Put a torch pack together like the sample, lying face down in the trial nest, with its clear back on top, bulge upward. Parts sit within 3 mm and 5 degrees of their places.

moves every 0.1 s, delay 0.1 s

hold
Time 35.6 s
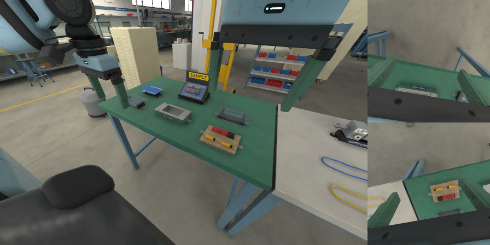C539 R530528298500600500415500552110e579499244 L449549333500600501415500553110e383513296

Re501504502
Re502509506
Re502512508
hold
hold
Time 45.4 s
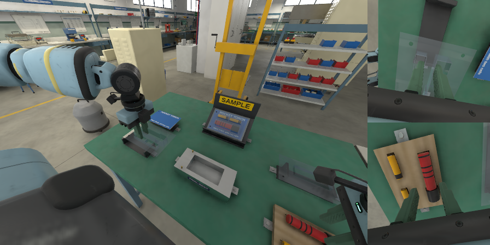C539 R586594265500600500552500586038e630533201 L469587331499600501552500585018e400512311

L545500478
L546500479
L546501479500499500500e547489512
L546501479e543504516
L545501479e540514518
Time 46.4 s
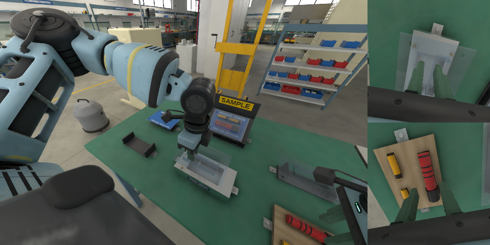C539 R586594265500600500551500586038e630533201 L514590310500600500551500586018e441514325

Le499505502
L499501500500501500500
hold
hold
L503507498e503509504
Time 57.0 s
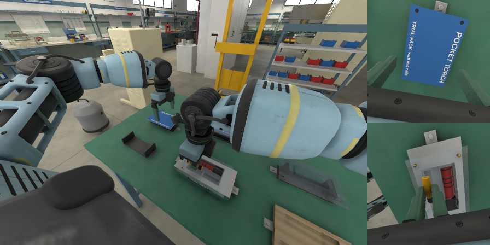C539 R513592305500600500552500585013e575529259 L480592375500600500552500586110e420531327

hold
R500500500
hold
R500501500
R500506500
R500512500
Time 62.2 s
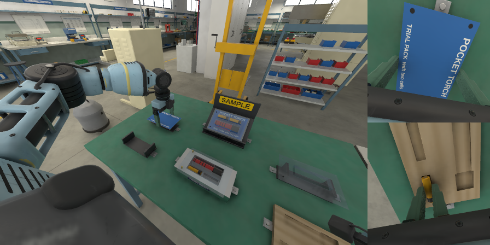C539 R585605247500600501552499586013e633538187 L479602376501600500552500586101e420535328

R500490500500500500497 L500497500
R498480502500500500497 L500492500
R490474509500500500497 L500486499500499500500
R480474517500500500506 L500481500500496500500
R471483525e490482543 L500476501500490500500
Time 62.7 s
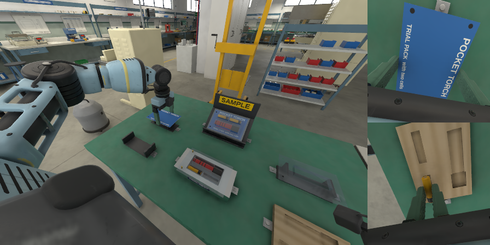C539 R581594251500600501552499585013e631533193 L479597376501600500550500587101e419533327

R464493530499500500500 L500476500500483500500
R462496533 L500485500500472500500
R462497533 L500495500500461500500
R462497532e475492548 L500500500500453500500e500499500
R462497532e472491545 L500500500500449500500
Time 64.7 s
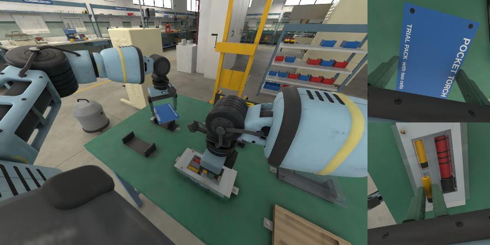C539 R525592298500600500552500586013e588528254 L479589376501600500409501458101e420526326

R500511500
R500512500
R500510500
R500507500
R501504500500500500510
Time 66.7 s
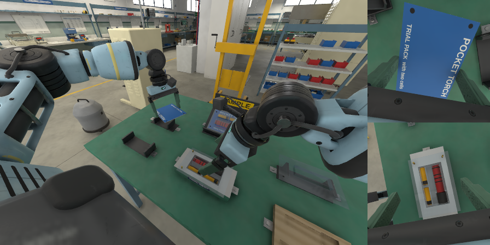C539 R523575305457586527552499585110e606534242 L487581365524596485417513446101e414526324

R498478508509500515500 L516482477489494488500
R498479508509500516500 L515482477488494488500
R498478508509500516500 L516481478488494488500
R499478507509500515500 L516482478488494488500e489508497
R499478507510500515500 L515482477488495488500e489509497
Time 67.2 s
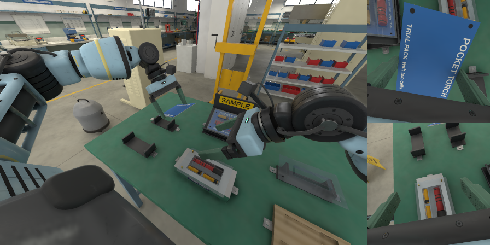C539 R522563309435565540552500585110e613542236 L496571352547583470427518434101e408529322

R499478507510500516500 L515481477488495488500e490507497
R499477507509500516500 L515480478487495488500
R499477507509500515500 L515481478487495489500
R499478507509500515500 L514482478487496489500
R500477507510500516500 L514480478486496489500
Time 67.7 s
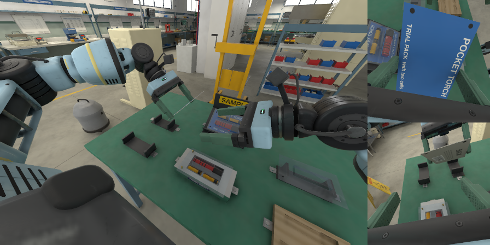C539 R521551313420535549552500586110e616553232 L505561340567562458438516423101e403532320

R500477507510500516500 L514480478486497489500
R500477506509500515500 L514480478486497489500
R501477506509500515500 L514480479486497489500
R501477506509500516500 L513480479486497489500e495511499
R501478506509500515500 L513481479486498490500e498519502
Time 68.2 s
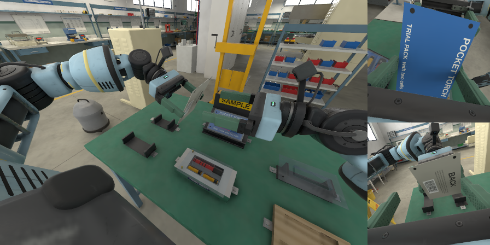C539 R522538316414502552552500586110e613568232 L513549328580534450445506417101e400536319

R501481505508500513500 L511483482488499492500e499522503
R501485504506500510500 L508487487491499493500e501520502
R501491502504500506500 L505492492495499495500e501514501
R500495501502500503500 L502496496498500498500e499508500
R500499500 Le499502500
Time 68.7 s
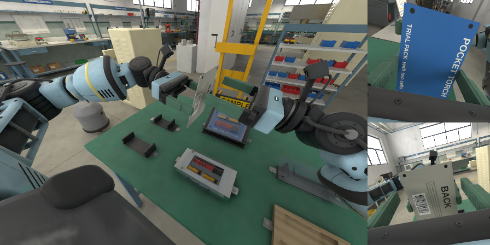C539 R522531318416483551552500586110e608577234 L516543322584518448447500415101e400544320

R500500500
hold
L500500500500500500500
R498500500
R494500502500502501500
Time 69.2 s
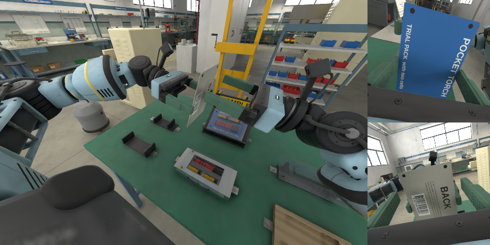C539 R522530318416483551552500586110e608576234 L516542322583518448447500415101e400544320

R489499504501503501500
R488498506
R489498506500501500500
R493499505
R496499502
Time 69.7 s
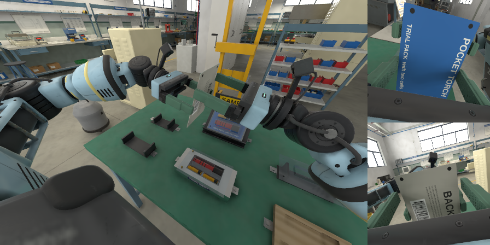C539 R516529320417482553554500584110e606573237 L516542322583518448447500415101e400544320

R498500501
hold
hold
R501500500500500500488
hold
hold
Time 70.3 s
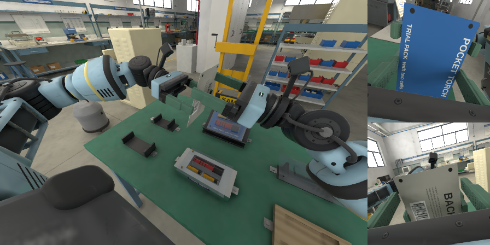C539 R516529321417482553554500584102e606573238 L516542322583518448447500415101e400544320

hold
L500500500500500500510
hold
hold
hold
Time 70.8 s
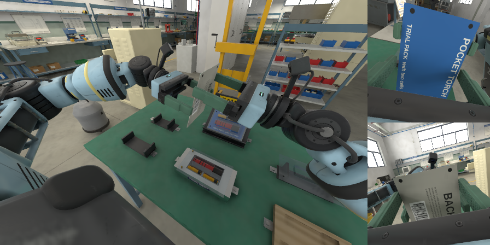C539 R516529321417482553554500584102e606573238 L516542322583518448447500415110e400544320

L499500501
L491499506
R499501500 L481498512501500502500
R498505500498500497500 L470502518504500507500
R498510499495500493500 L463507523507500512500
R497515498493500489500e514468496 L460509526509500514500
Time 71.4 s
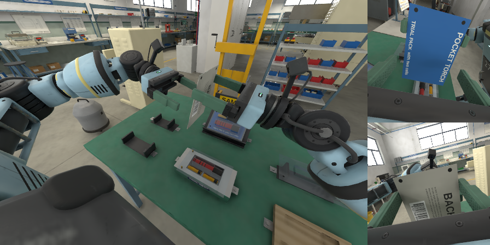C539 R516531321417488554554500584102e608569237 L504543329581529449447499415110e395542317

R497521498491500486500 L458510526510500515500e490495493
R497523498490500484500 L457510526510500516500e494497495
R498524498489500484500 L459510526510500516500
R498524497490499483500 L465508523509500513500
R498523497490499483500 L472506518507500511500
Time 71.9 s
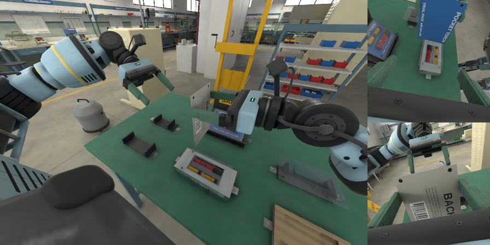C539 R514544319418522553554499584102e612551237 L482549343569558457447500415110e392540314

R498523497489500484500 L482504511504500507500
R498524497489500484500 L492502505502500504500
R499524496490499483500 L497501502
R499523496490499483500
R499522496490500484500
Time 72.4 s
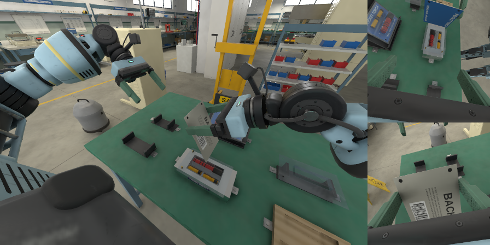C539 R513557318430556544553499585102e608539241 L476550346565564459447499415110e391539314

R499522496490500484500
R500522496490500484500
R500522496490500484500
R500522496490499483500
R500521496489499483500
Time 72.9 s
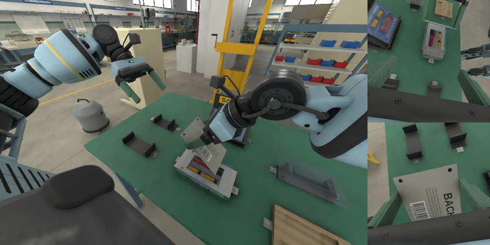C539 R513570315451582531553499585102e598530248 L477550346565565459447499415110e391539314

R500521495489500484500
R500521495490500484500e474486512
R501520495490500484500
R501519495490500484500
R501520495490499483500
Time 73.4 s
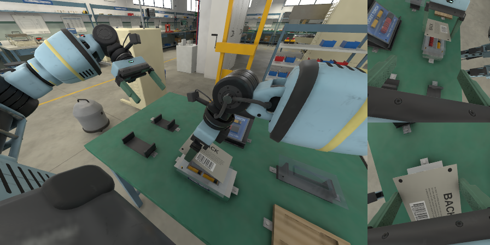C539 R513581313479597513552500585102e583525255 L477550346565565459447499415110e392539314

R501520496491499484500
R501522497492500487500
R501523497494500491500
R500517498497500495500
R500510500
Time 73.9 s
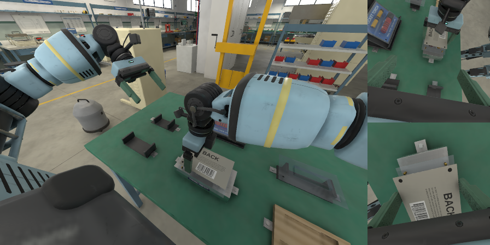C539 R514592311500600500552500585102e571527260 L477550346565565459447499415110e392539314

hold
hold
hold
R498506500
R498512500
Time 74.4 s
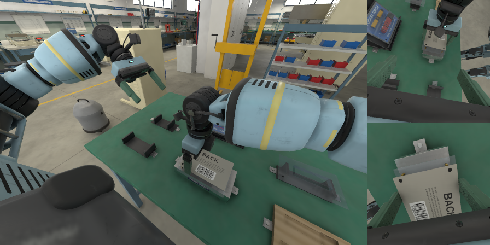C539 R514594311500600500552500585102e571528260 L477550346565564459447499415110e392539314

R498512500
R499509500
R500507500
R500505500500499500510
hold
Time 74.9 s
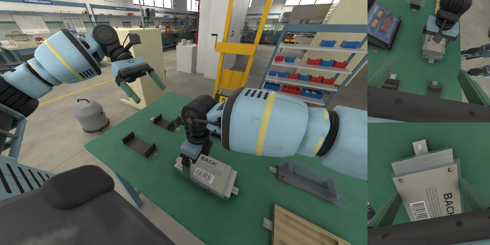C539 R513599311500600500551500586108e570530261 L477550346565564459447499415110e391539314

hold
hold
R501499500
R501491500
R502481500e503494498
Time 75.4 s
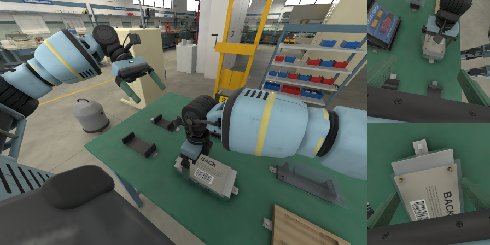C539 R513597311500600500551500586110e570530261 L477550346565564459447499415110e391539314

R510473499e511496496
R521472498500500500460
R536482496500500501460
R546493495500500500460
R550499495500500500461
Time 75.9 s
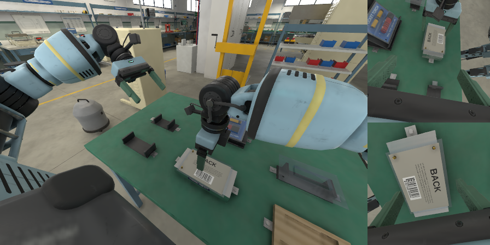C539 R528587310500600500551500586081e583527256 L477550346565564459447499415110e391539314

R550499495
R550499494
R551499494
R551499495
R550499495
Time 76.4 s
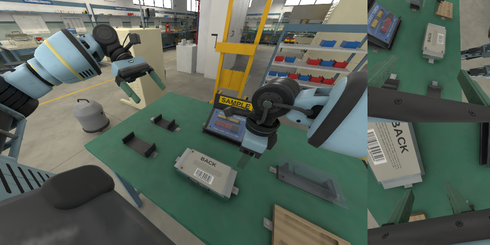C539 R556586307499600501551500586056e602528244 L477550346565564459447499415110e391539314

R550499495e523499478
R550499494
R550498494
R550499495
R550500495
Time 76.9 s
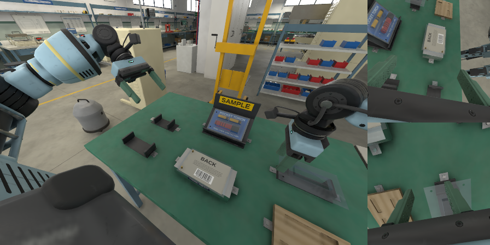C539 R584585304499600500551500586056e614529232 L477550346565564459447499415110e391539314

R547503495500501499500
R535509496
R522514498
R510513500
R503508500
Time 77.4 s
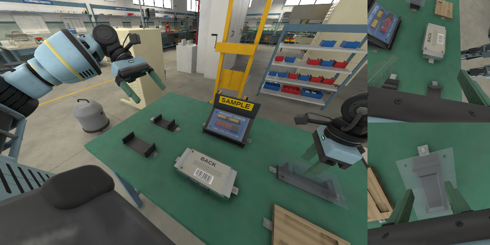C539 R601590302500600500552500585056e618533227 L477550346565564459447499415110e391539314

hold
hold
R500500500
hold
hold
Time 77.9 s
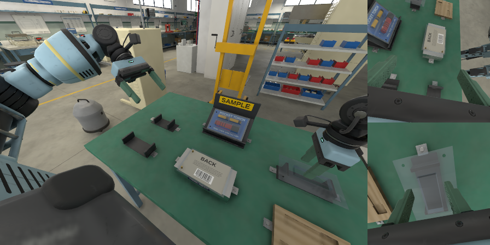C539 R601591302500600500552500585056e619533227 L477550346565564459447499415110e392539314

hold
hold
hold
hold
hold
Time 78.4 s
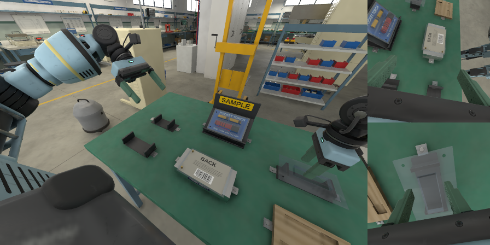C539 R601591302500600500552500585056e619533227 L477550346565564459447499415110e392539314

hold
hold
hold
hold
hold
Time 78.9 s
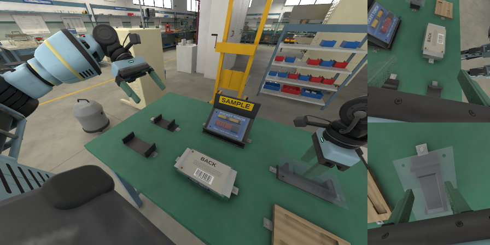C539 R601591302500600500552500585056e619533227 L477550346565564459447499415110e392539314

hold
hold
hold
hold
hold
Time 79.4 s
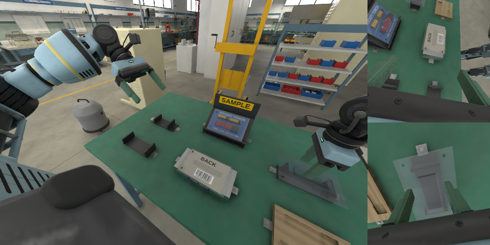C539 R601591302500600500552500585056e619533227 L477550346565564459447499415110e392539314

hold
hold
hold
hold
hold
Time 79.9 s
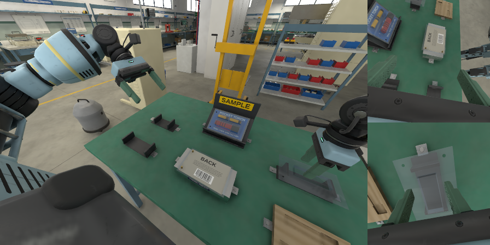C539 R601591302500600500552500585056e619533227 L477550346565564459447499415110e392539314

hold
hold
hold
R500507500
R501514499
